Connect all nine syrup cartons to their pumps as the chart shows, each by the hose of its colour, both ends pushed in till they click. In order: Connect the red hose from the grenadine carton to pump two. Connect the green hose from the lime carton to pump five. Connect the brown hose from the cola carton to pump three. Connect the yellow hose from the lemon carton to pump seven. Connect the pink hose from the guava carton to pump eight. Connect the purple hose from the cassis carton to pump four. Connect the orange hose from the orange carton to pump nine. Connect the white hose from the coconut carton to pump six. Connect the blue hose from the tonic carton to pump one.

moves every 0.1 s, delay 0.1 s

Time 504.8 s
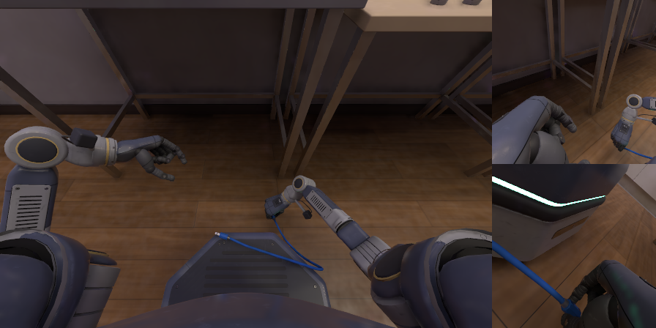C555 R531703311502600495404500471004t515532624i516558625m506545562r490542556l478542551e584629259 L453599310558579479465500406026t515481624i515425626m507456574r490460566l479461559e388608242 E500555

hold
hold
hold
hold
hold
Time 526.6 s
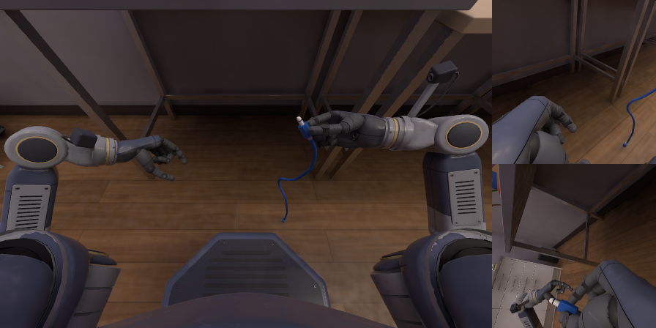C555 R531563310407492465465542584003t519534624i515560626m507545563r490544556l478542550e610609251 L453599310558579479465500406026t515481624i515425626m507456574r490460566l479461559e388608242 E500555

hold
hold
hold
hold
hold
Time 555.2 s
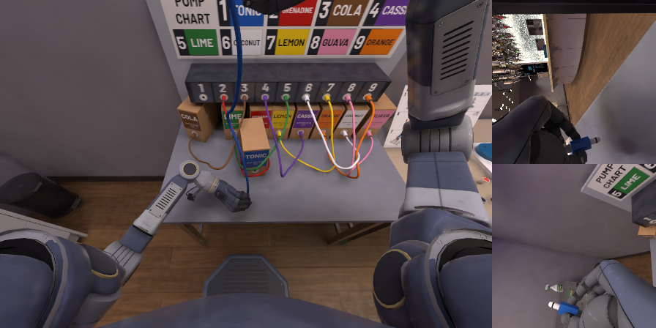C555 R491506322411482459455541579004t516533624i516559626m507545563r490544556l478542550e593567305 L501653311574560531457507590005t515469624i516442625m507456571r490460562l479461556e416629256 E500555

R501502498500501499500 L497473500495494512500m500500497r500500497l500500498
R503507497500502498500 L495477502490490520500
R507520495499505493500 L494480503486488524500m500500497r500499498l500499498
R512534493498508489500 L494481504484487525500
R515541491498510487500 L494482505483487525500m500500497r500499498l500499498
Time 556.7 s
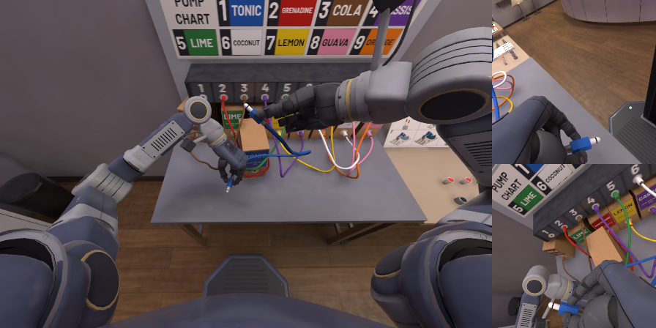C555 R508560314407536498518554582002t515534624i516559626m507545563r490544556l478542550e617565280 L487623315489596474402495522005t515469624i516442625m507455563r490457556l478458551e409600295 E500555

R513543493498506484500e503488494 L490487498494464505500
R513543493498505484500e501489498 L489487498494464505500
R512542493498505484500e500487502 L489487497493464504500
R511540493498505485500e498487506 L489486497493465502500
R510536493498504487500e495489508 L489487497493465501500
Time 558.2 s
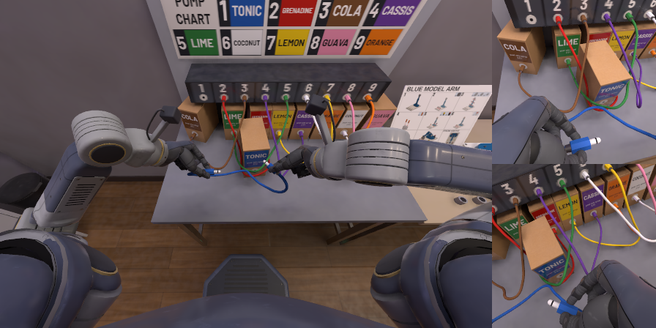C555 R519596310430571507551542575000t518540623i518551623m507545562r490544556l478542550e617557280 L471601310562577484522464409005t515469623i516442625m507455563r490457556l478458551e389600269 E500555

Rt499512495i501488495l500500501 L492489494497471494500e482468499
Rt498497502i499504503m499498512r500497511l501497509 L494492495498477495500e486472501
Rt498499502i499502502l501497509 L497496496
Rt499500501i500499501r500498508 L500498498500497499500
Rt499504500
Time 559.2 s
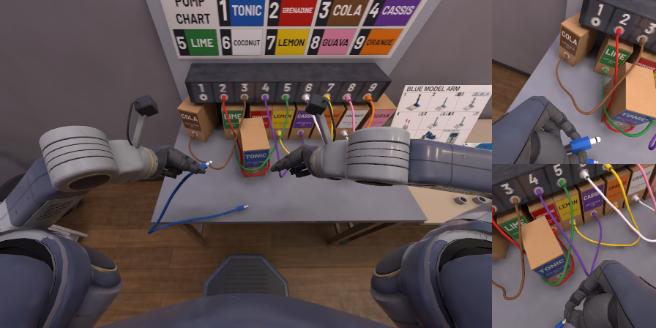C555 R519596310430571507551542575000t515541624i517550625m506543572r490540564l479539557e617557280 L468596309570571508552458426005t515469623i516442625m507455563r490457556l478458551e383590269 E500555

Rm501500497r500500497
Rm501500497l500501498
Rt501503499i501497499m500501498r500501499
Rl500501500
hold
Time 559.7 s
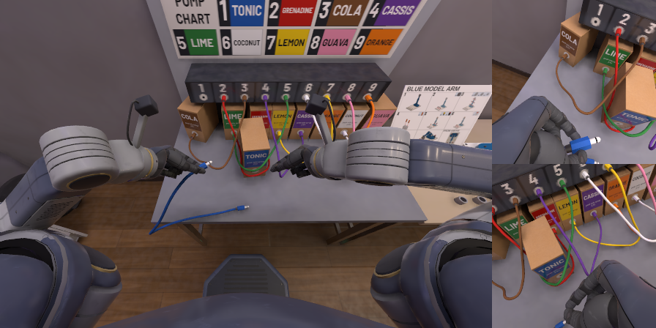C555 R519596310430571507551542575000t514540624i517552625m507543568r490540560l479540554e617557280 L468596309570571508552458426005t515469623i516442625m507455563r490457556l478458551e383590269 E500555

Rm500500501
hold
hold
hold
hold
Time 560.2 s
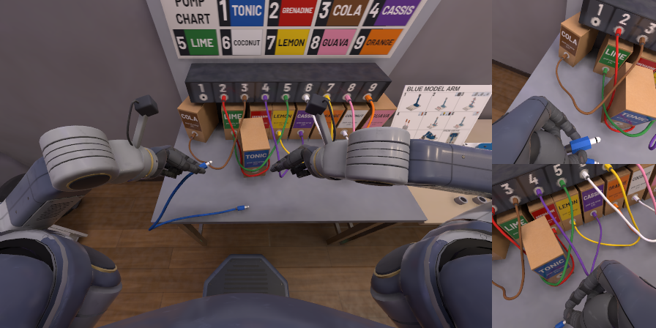C555 R519596310430571507551542575000t515540624i517552625m506544568r490541560l479541554e617557280 L468596309570571508552458426005t515469623i516442625m507455563r490457556l478458551e383590269 E500555

hold
hold
hold
hold
hold
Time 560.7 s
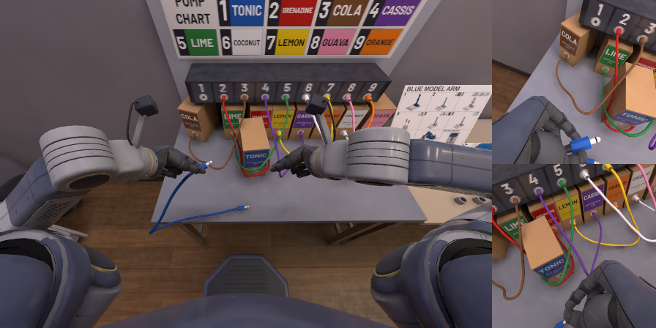C555 R519596310430571507551542575000t515540624i517552625m506544568r490541560l479541554e617557280 L468596309570571508552458426005t515469623i516442625m507455563r490457556l478458551e383590269 E500555

hold
Lt503483495
hold
L498500505499497500500
L497502514498494499500
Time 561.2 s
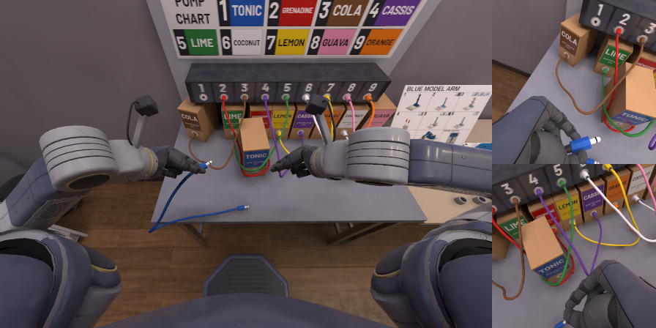C555 R519596310430571507551542575000t515540624i517552625m506544568r490541560l479541554e617557280 L468596309570571508552458426005t516469624i516442625m507455563r490457556l478458551e383590269 E500555

L495504528497489498500
L493505541496484497500
Rt500502499 L491507548495481496500e507497516
L490507550495480495500e508497517
L490507550495480495500e510498519
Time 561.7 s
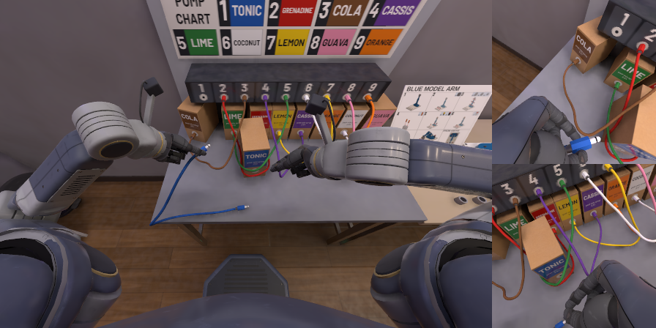C555 R519596310430571507551542575000t515540624i517552625m506544568r490541560l479541554e617557280 L464599330570569522567449446005t516469624i516442625m507455563r490457556l478458551e387590277 E500555

L491507550495480494500e512498520
L490507550496480494500e513498520
L490507550497480494500e515498521
L491506551497479494500e517498522
L491506551498479494500e518496522
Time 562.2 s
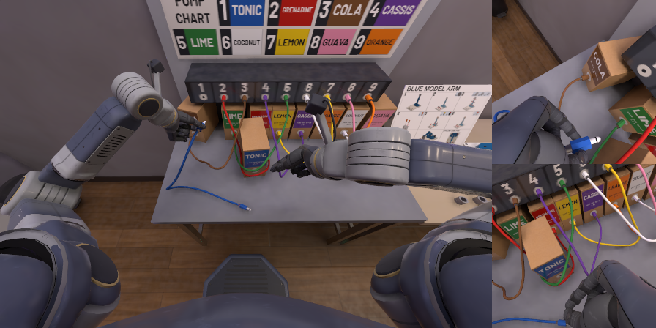C555 R519596310430571507551542575000t515540624i517552625m506544568r490541560l479541554e617557279 L459603356566564539575439474005t516469624i516442625m507455563r490457556l478458551e393589286 E500555

Rt500503499 L492506549499481494500e519496521
L492506547499482494500e519495520
L494505542499487495500e519494519
L497504535500492497500e517494516
L499502525e512493512
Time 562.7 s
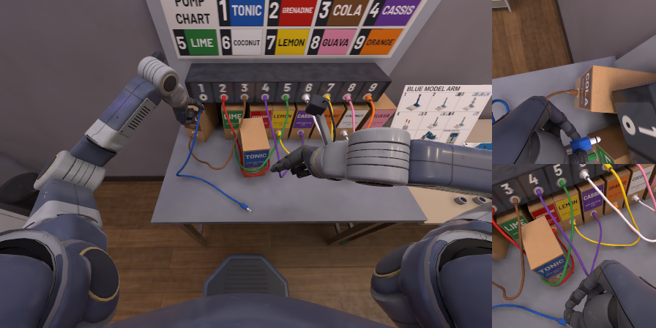C555 R519596310430571507551542575000t515540623i517552625m506544568r490541560l479541554e617557279 L455607383557559556572430501005t516469624i516442625m507455563r490457556l478458551e403586297 E500555

L499500515e508495508
L499499507
hold
hold
hold
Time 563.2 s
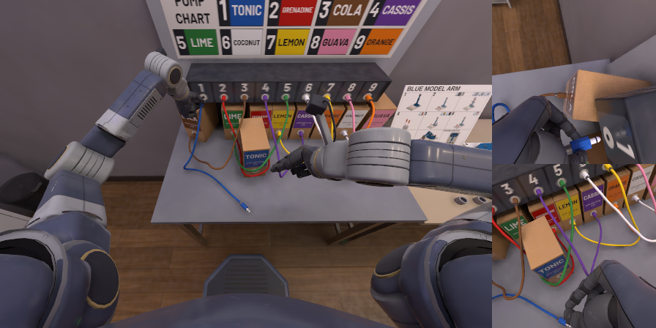C555 R519596310430571507551542575000t515540623i517552625m506544568r490541560l479541554e617557279 L454608391556559558571429503005t516469624i516442625m507455563r490457556l478458551e406584300 E500555

hold
L501500502501500500500
L501500505502500500500
L501500506502500500500
L500499506
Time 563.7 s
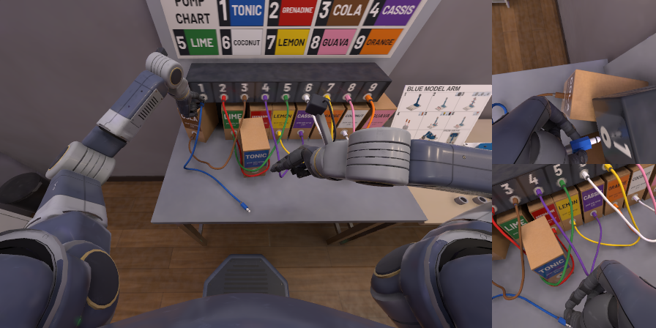C555 R519596310430571507551542575000t515540623i517552625m506544568r490541560l479541554e617557279 L454608393556558559571429502005t516469624i516442625m507455563r490457556l478458551e407585301 E500555

L499499505
Rt501503499 L499499504
L500499502
hold
hold
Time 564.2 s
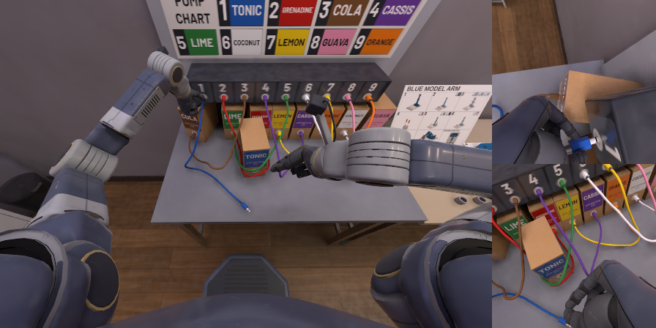C555 R519596310430571507551542575000t515540623i517552625m506544568r490541560l479541554e617557279 L454608396556557560571429501005t516469624i516442625m507455563r490457556l478458551e408584302 E500555

L500499502499500500500t503480493i504522490
L500499505498500500500t504472489i506529485
L501498507497499500500t505471488i506531484
L502497509496497500500
L502497510495496500500t506471488
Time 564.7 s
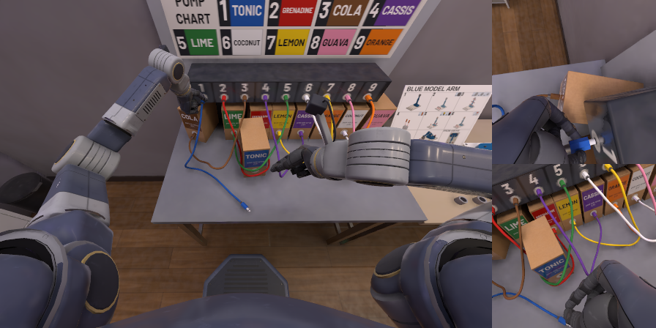C555 R519596310430571507551542575000t515540623i517552625m506544568r490541560l479541554e617557280 L454608398556559558571430504005t514468624i516442625m507455563r490457556l478458551e410582304 E500555

L502496509496495500500
L502497511496494500500
L503497513496495500500
L503497514497495500500t506471488
L503496512498496500500
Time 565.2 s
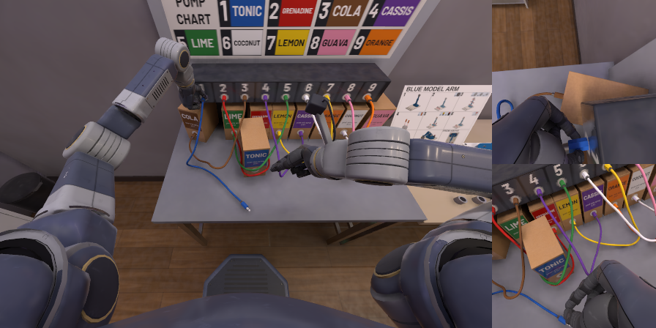C555 R519596310430571507551542575000t515540623i517552625m506544568r490541560l479541554e618557280 L455607402550565557570431517003t511466623i516441626m507455563r490457556l478458551e418577310 E500555

L503497510499498500500
hold
hold
R499501506500495498500 L502498505503501500500t509481493i505526489
R497501513501488495500 L502499503504502500500t503494498i501509497
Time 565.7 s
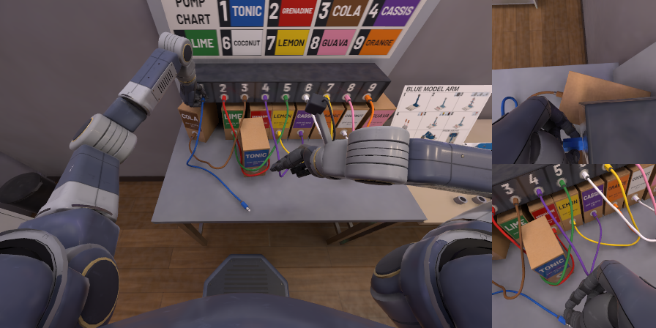C555 R519596310430571507551542575000t515540623i517552625m506544568r490541560l479541554e617557281 L455607403548568556569432523001t506463621i515439626m507455563r490457556l478458551e421574312 E500555

R494502522501480491500 L500499501505503499500t500501500i500499500
R492503529502472488500 L498498497505504499500t500503500i500499500
R490502532504468487500e489498518 L495495493504504500500t501504500i500498499
R490502531506466488500e486497520 L491490489t501504500i500498499e485500493
R489502531508465488500e484500521 L486485481t504513502i500489499m500502503r500500503l501502503e481496491
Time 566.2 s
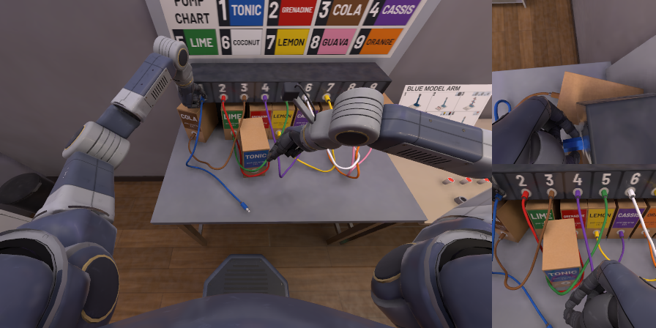C555 R516598321446583483522533592000t515540623i517552625m506544568r490541560l479541554e613557285 L454606401551564558570430514006t506466621i515436626m507455563r490457556l478458551e416577308 E500555

R489503530510465489500e482504522 L483482474501501500500t506513503i500488500m500501503r500501504l500501503
R489503530511465490500e481504521 L484483467501504501500t506510502i500492500m499501509r500502507l501502505
R490503531512465491500 L488485461500509502500t504505501m499501507r500501504l500501503
R491505529512466492500 L497491456501518505500m499500506r500499503
R492507526512466494500 L506496453502525507500t502501500r500500502l500500502e477509477
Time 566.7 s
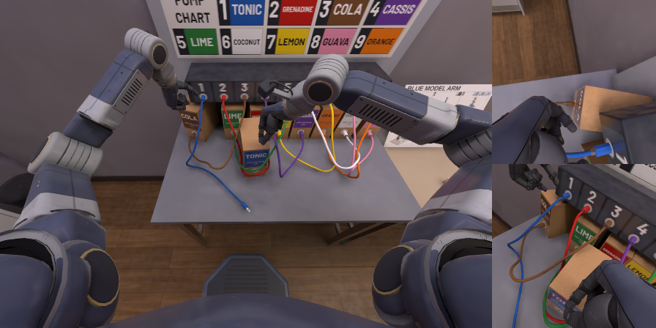C555 R512600339480594474464517592000t515540623i517552625m506544568r490541560l479541554e604558296 L446597386554563555572431508024t513480624i515424625m506457571r490459562l478460556e403578300 E500555

R494510524513466496500 L511500452503530508500m500499502r500500502e479510476
R495513523513467498500 L514501451504532509500e481510476
R495514522513468499500 L515502451506533508500r500501501l501500501e483510476
R496513521512470499500 L515502452506533507500r500501501l501500501e484511475
R498510515509477500500 L516505453507533506500e488514475
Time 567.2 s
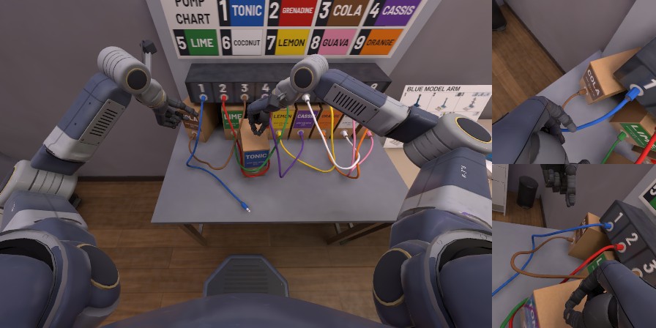C555 R508607355499600492414503550000t515540623i517552625m506544568r490541560l479541554e594569304 L453598357567570524572446457026t515481624i515424625m506456574r490459565l478461559e389585283 E500555

R499505509506485500500 L518509456508532505500r500500501l500500501e491517475
R500502503504493500500 L522517462509532504500e495522475
R500500500 L525525468509532503500e500526476
L526531472509532502500e504529476
L527534473510531501500e506529475
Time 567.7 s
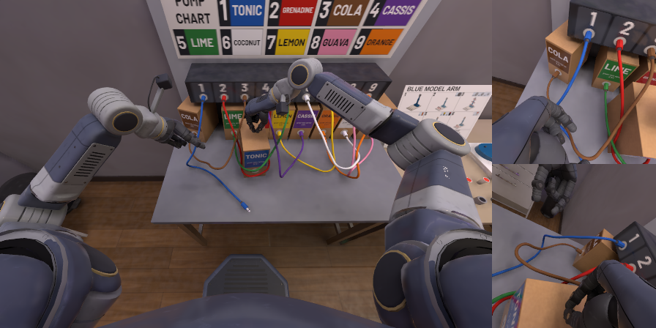C555 R508610359500600500406500533000t515540623i517552625m506544568r490541560l479541554e592572305 L463606337567575497541460418026t515481624i515424625m506456574r490460566l478461560e387595272 E500555

L528535474510531500500e508528476
L528534474510531499500e509524477
L528534473510531497500e509521479
L528535473510531496500
L527536475509531496500
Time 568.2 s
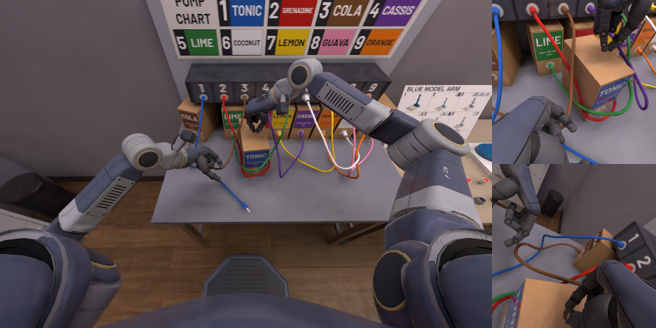C555 R508610359500600500406500533000t515540623i517552625m506544568r490541560l479541554e592572305 L478625322558577474486478404026t515481624i515424625m506456574r490460566l478461560e391609259 E500555

L525537478509531495500
L521539484508530494500
L516540490507528493500
L511532495505522494500
L506521498503514496500
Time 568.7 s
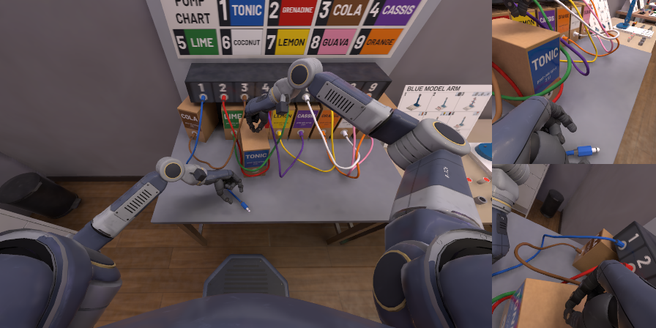C555 R508610359500600500406500533000t515540623i517552625m506544568r490541560l479541554e592571305 L490646311546577455434496425026t515481624i515424625m506456574r490460566l478461560e398616257 E500555

L502510499502507499500
hold
L500500499
hold
hold
hold
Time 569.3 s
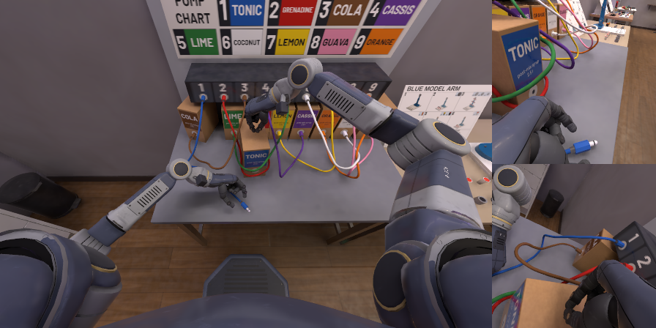C555 R508610359500600500406500533000t515540623i517552625m506544568r490541560l479541554e592571305 L492652311542577452425500434026t515481624i515424625m506456574r490460566l478461560e400618260 E500555

L499499499
R498499499 L498499499 B500499500
R497499498 L497500499 B500497500
R496499498 L496500499 B500495500
R495500499 L495499499 B500494500
R493500499 L493499498e496496498 B500492500
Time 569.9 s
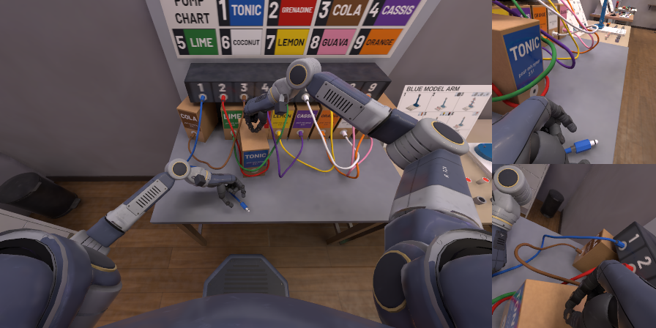C555 R506609359500600500406500533000t515540623i517552625m506544568r490541560l479541554e592571306 L491652311542577452425500434026t515481624i515424625m506456574r490460566l478461560e400618259 E500555

R492499499 L491500499 B500491500
R490499498 L490500499 B500490500
R489499498 L489499499 B500489500
R488499499 L488499499 B501487501
R487500499 L487500499 B501486501
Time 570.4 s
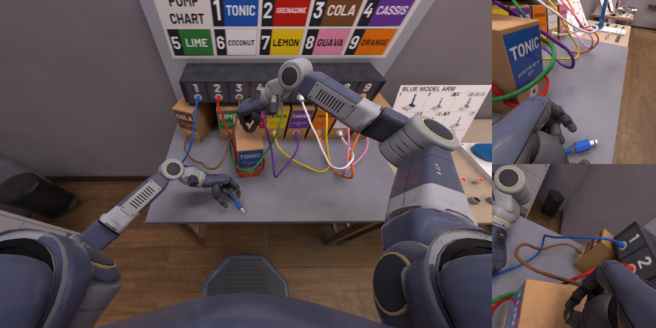C555 R501610359500600500406500533000t515540623i517552625m506544568r490541560l479541554e588571308 L485652311542577452425500434026t515481624i515424625m506456574r490460566l478461560e398617256 E500555

R487500499 L486500499 B500486500
R486499499 L486499499 B500485500
R485498498e490496505 L485499498 B500484500
R484499498e488495506 L484500498 B500484500
R485500499 L484500499500500500500 B500484500
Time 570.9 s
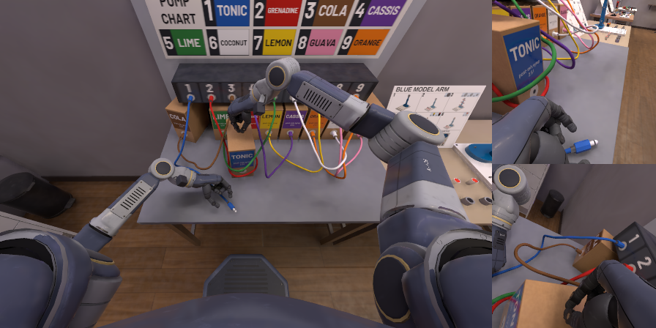C555 R493610359500600500406500533000t515540623i517552625m506544568r490541560l479541554e583570311 L478652311542577452425500434026t515481624i515424625m506456574r490460566l478461560e396616253 E500555

R484500498 L484499499 B501484501
R484499498 L484499499e495495496 B501483501
R485499499 L485500499e495495497 B500484500
R486500499 L486500498e496496497 B500484500
R486499498 L486499498 B500485500
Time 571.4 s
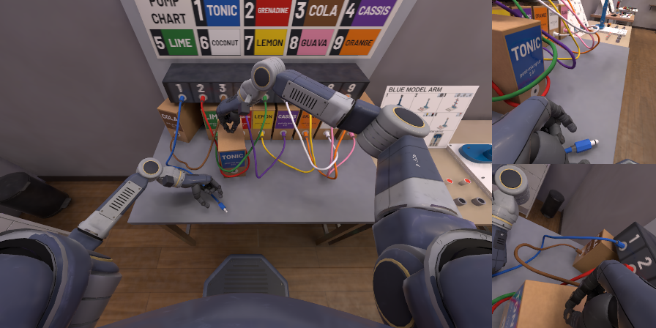C555 R484610359500600500406500533000t515540623i517552625m506544568r490541560l479541554e576569313 L468652310543577452425500434026t515481624i515424625m506456574r490460566l478461560e394614249 E500555

R486499498 L485499499 B500485500
R487499499 L487500499 B500486500
R488499499 L488500499 B501487500
R489499498 L489500499 B501488500
R490500498 L490499499 B500489501
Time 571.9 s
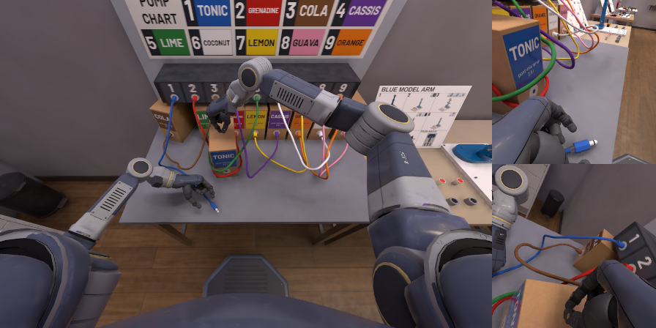C555 R477610359500600500406500533000t515540623i517552625m506544568r490541560l479541554e569568315 L461652310543577452425500434026t515481624i515424625m506456574r490460566l478461560e392613246 E500555

R491500499 L491499499 B500491501
R492499499 L492499499 B500492500
R493499498 L494500499 B500493500
R496499499e496496501 L496500499 B500495500
R498499499 L497499499 B500496500
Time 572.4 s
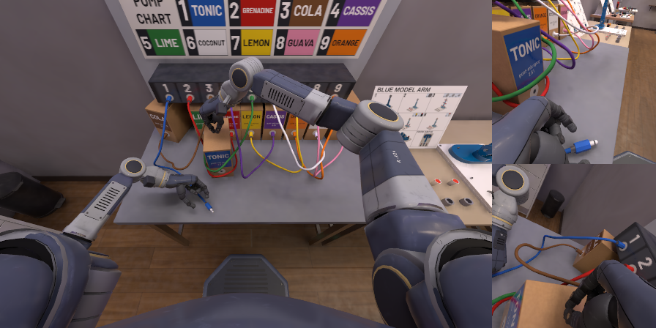C555 R471610358500600500406500533000t515540623i517552625m506544568r490541560l479541554e565568316 L456652310543577452425500434026t515481624i515424625m506456574r490460566l478461560e392612245 E500555

L498499499
R500500498
hold
hold
hold
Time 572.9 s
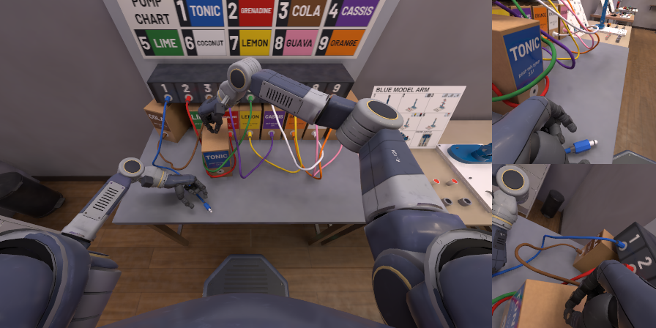C555 R471610358500600500406500533000t515540623i517552625m506544568r490541560l479541554e565567316 L455652310543577452425500434026t515481624i515424625m506456574r490460566l478461560e392612245 E500555

hold
L507505499t500496500i500505500
L512511498
L514516498t500496500i500505500
L513517498500499500500t500496500i500505500
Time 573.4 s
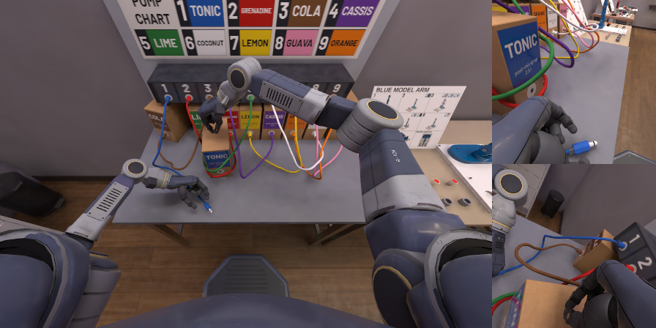C555 R471610358500600500406500533000t515540623i517552625m506544568r490541560l479541554e565567316 L457655310542577452425500434022t515479624i515428626m506456574r490460566l478461560e393614245 E500555

L508517499i500505500
L503515499t500497500i500506500
L501510499t500496500i500506500
L500504499i500506500
Lt499496500i500506500
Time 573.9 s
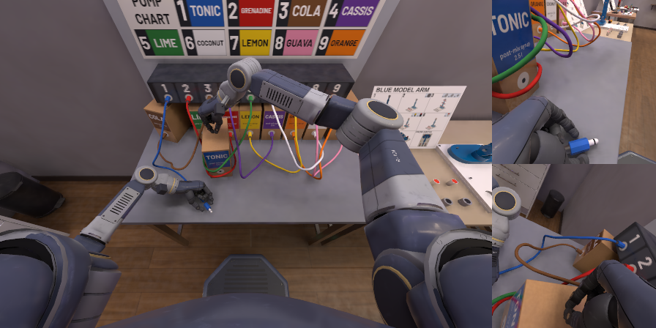C555 R471610358500600500406500533000t515540623i517552625m506544568r490541560l479541554e565567316 L461663310543576452425500433013t515474624i515435626m506456574r490460566l478461560e396617245 E500555

Lt499496500i500506500
L501500499t500496500i501506500
Lt500499500i501503499
Lt501487496i503514494m500500498r500500498l501500499
L501499499t502475490i505525488m500500497r500500497l501500497
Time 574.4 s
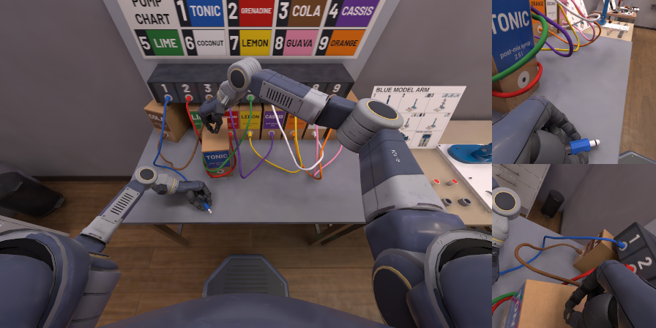C555 R471610358500600500406500533000t515540623i517552625m506544568r490541560l479541554e565567316 L460663310543576452426500433007t516471625i516441626m506456574r490460566l478461560e396617245 E500555

L501493499t503466485i506531483m500500497r500500497
L501485499500499500500t502474490i505524489m500500497r500500497l501500497
L501479499499494502500t501483495i503516494m500500497r500500497e492493496
L502477499497488504500t501486496i502514495m500500497r500500497l500500498e491491491
L504478499493480506500m500500497r500500497l500500498
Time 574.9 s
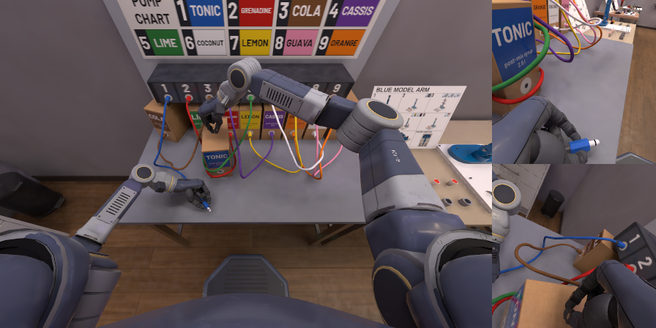C555 R471610358500600500406500533000t515540623i517552625m506544568r490541560l479541554e565567316 L461658310544577453428498431005t515469624i516442625m506456570r490460562l479461556e394615244 E500555

L505481499490472507500m500500497l500500498
L505482499489468507500t502483495i503516494m500500497r500499497l500499498
L504482499488467506500t503480493i504519492m500500497l500499498
L505482500487467505500t503477491i504522490m500500497
L505482500486468503500t503474490i503526488r500499499l500499499
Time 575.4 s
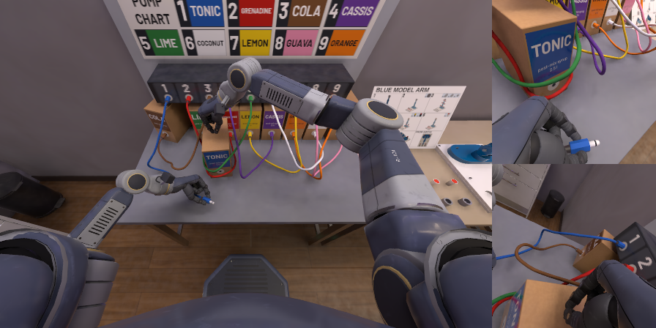C555 R471610358500600500406500533000t515540623i517552625m506544568r490541560l479541554e565567316 L463647310557575467478475406005t515469624i519442626m506455565r490459557l478460552e392612233 E500555

L505483499486468501500t505472488i502529485l500499499
L505483499486467499500t507469487i504531483r500499499
L505483499486467497500t508469486m500499499r499499499
L505484499487467497500r499499499
L507492498492467498500
